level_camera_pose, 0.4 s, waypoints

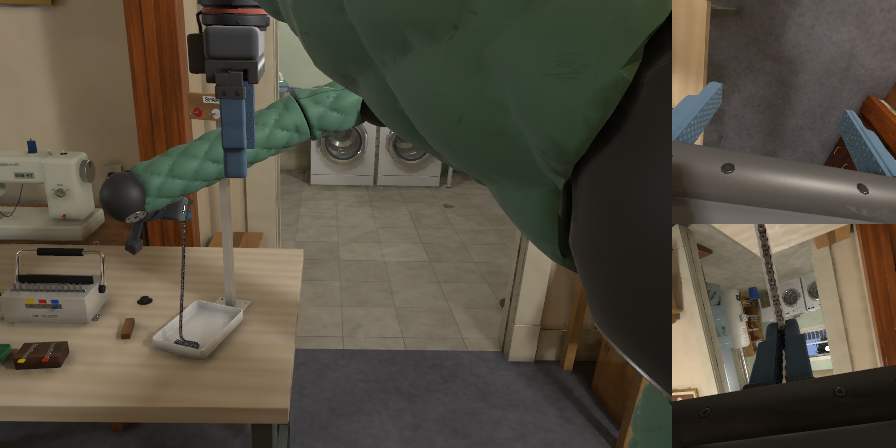R -312 395 1056, 21 46 86, -97 0 24, 5. L -95 130 542, 0 100 0, 8 0 -100, 110. Camera 705, 1 36 93, 100 -3 0
R422599514521546586403500524005 L476533386500600500508500400110

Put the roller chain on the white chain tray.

R426632529515577562403500523000 L476533385500600500508500400110
